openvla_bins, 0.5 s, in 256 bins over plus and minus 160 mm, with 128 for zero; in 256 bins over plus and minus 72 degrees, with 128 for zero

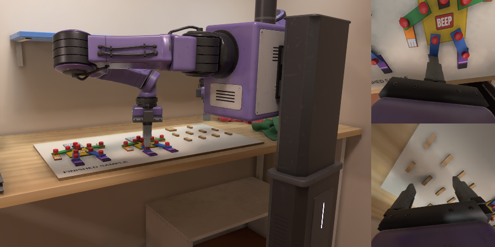R 88 -33 1382, -1 98 19, -5 19 -98, 94. L -129 64 1103, -2 98 20, 98 -2 22, 0. Base. Camera 321, 1 -98 -19

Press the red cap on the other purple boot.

128 128 128 128 128 128 254 156 113 145 128 128 128 0 128 128 128
